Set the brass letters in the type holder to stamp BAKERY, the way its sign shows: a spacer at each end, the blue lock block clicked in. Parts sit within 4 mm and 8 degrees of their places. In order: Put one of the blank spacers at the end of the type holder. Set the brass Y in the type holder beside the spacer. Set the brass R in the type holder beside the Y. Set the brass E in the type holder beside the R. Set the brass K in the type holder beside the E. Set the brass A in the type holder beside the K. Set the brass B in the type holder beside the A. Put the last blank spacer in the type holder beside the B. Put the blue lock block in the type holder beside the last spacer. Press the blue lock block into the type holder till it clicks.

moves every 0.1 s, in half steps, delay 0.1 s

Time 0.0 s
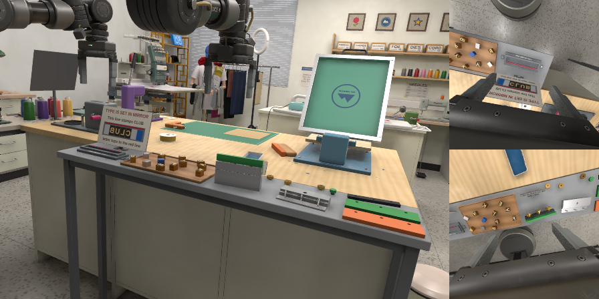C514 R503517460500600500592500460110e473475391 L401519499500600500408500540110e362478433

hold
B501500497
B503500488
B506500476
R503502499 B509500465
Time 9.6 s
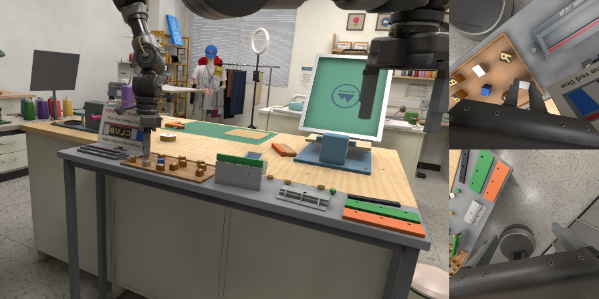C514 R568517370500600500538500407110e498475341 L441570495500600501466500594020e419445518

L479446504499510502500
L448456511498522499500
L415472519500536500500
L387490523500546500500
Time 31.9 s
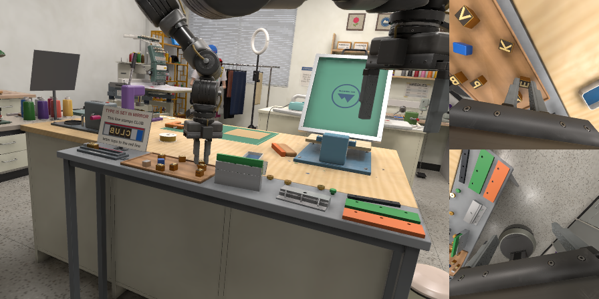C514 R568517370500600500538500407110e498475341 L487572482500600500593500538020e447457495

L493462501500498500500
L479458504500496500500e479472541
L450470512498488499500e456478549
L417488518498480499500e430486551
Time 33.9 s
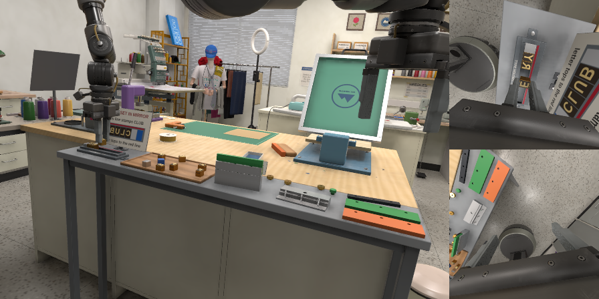C514 R568517370500600500538500407110e498475341 L401566501500600500542500591020e383439521

L496506499
hold
hold
hold
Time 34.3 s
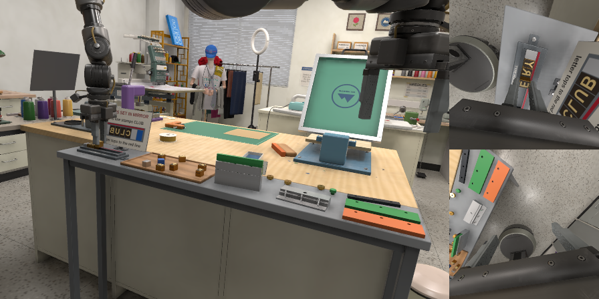C514 R568517370500600500538500407110e498475341 L400567501500600500541500591020e383439520

L503504499
L500508500
L500512500
L497512501
L496512500
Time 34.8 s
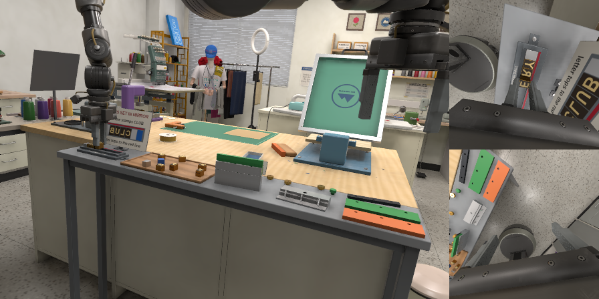C514 R568517370500600500538500407110e498475341 L400569501500600500542500591020e383441520

L495510502
L496506500
L497502501500500500511
hold
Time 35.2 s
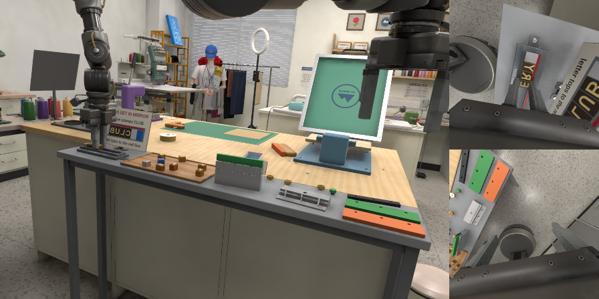C514 R568517370500600500538500407110e498475341 L400571502500600500541500591020e384442519

hold
hold
L500498500
L500488500
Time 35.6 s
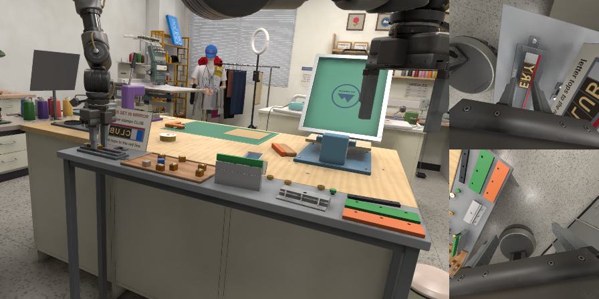C514 R568517370500600500538500407110e498475341 L399571502500600500541500591031e384442519

L503478499500502500500
L519474497500506500500
L539478494500514500500
L575486489500526500500
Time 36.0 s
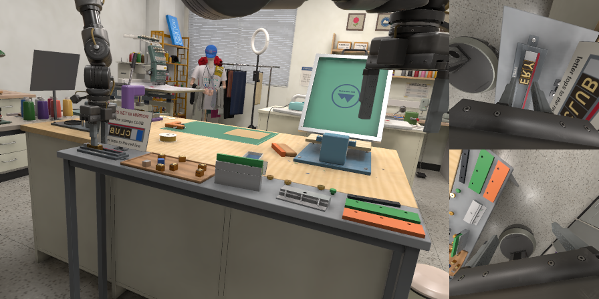C514 R568517370500600500538500407110e498475341 L400568501500600500543500590031e383440520

L606494484500536500500e562518501
L625498484500542500500e579526497
L630500483500544500500e587528492
L628500483502544501500
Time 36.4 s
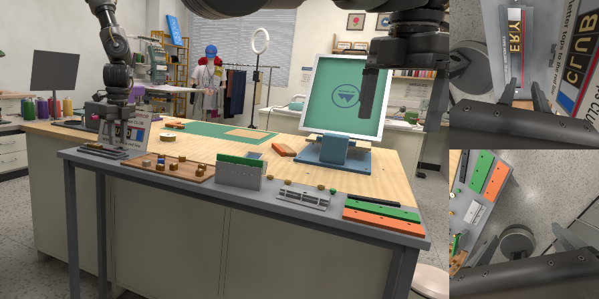C514 R568517370500600500538500407110e498475341 L423566498500600500565500576031e398443520

L629500481502544501500
L626500482500544500500
L626500482500542500500
L619498483500540500500
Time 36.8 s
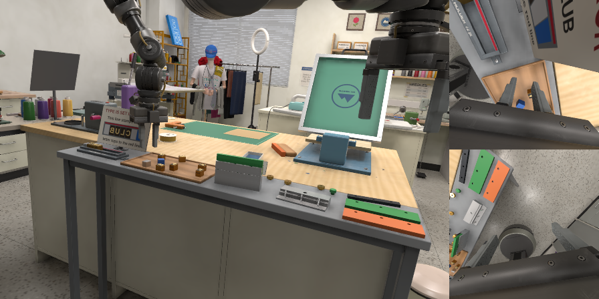C514 R568517370500600500538500407110e498475341 L445566495500600500583500555031e412447517

L606498484500536500500e592508470
L580500489500528500500
L555500492500518500500
L527500496500510500500
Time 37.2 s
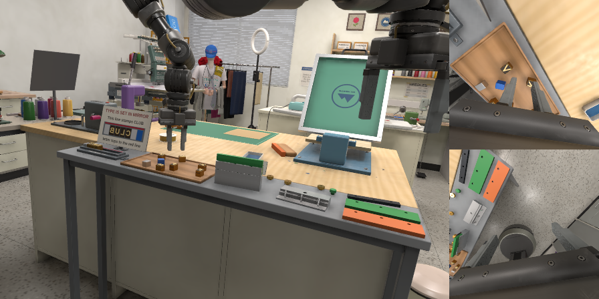C514 R568517370500600500538500407110e498475341 L467566492500600500595500532031e430450511

hold
L500500500
hold
hold
